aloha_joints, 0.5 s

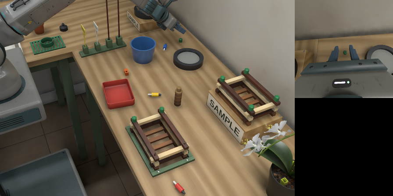R joints 1 60 19 76 -103 19 -82, 834 104 70, 74 -2 -67, -2 -100 1, 34. Torso joints 539. Base. Camera 129 -933 828, 34 64 -69, 89 -46 1
[0.021, 1.042, 0.337, 1.331, -1.800, 0.337, -1.437, 0.31, 0.539, 0.000, 0.000, 0.000]

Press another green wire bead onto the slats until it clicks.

[0.021, 1.118, 0.334, 1.298, -1.938, 0.341, -1.315, 0.31, 0.539, 0.000, 0.000, 0.000]
